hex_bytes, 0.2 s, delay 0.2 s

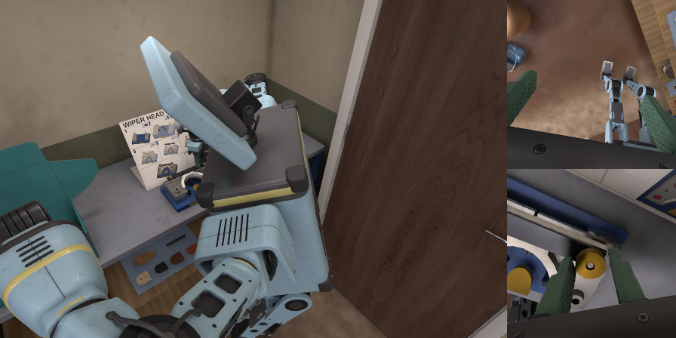R -208 815 1017, 0 100 0, 24 0 97, 36. L -342 585 295, 0 100 0, 4 0 100, 110. Base. Camera 1770, 2 64 77, 100 -3 0

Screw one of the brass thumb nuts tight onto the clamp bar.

8008008007FF8072C7AC4800800800800800800000800800800
